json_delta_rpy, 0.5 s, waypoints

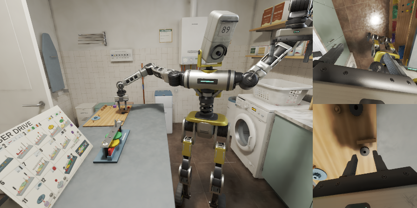R 56 -690 61, 0 0 -100, -49 87 0, 42. L 229 332 465, 0 0 -100, 0 -100 0, 110. Base. Camera 1071 85 507, -87 -39 -32, -40 92 -3

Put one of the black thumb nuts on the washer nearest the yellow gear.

{"right": {"position": {"x": 2.0, "y": 0.4, "z": -35.8}, "rotation": {"roll": 0.0, "pitch": 0.1, "yaw": 0.0}}, "left": {"position": {"x": 0.0, "y": -0.1, "z": 0.1}}}
